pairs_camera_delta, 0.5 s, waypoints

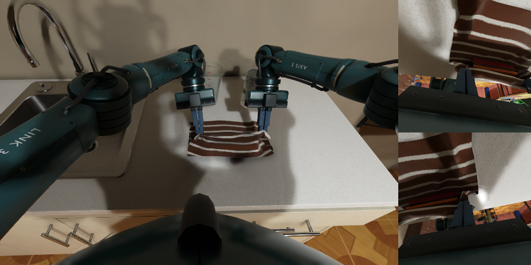R 193 -6 577, -1 96 27, 100 1 0, 2. L 1 -8 580, 13 96 26, 99 -12 -4, 2. Base. Head 0 48. Camera 1404, 0 -67 -74

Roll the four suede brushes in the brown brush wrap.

R: position x=+3 y=+3 z=+13 rotation rx=+3.1 ry=+0.0 rz=+0.0 grip=+1 | L: position x=-1 y=+3 z=+13 rotation rx=+3.2 ry=+0.0 rz=+0.1 grip=+1 | base forward=+0 left=+0 turn_left=+0.0 | head pan=+0.0 tilt=-0.1
